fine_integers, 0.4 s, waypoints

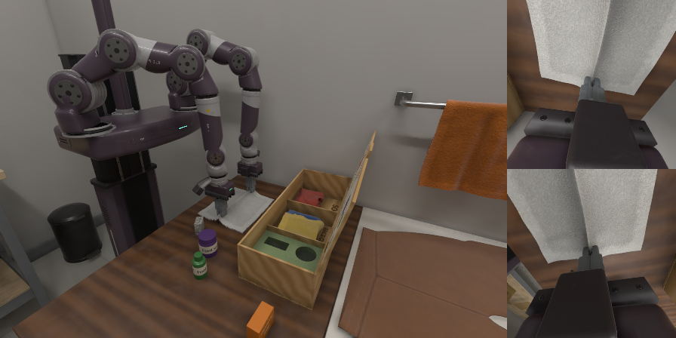R 329 39 37, 2 2 -100, 100 1 2, 5. L 331 241 36, 3 1 -100, -100 2 -3, 5. Base. Camera 793 -530 532, -46 79 -41, 87 50 -1
32882,3949,3668,22074,22343,475,465,33126,24054,3640,-21787,22224,-292,464,0,0,0

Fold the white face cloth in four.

32500,3997,8212,22035,22302,527,0,32732,23993,8059,-21797,22231,-275,325,-6,12,-2
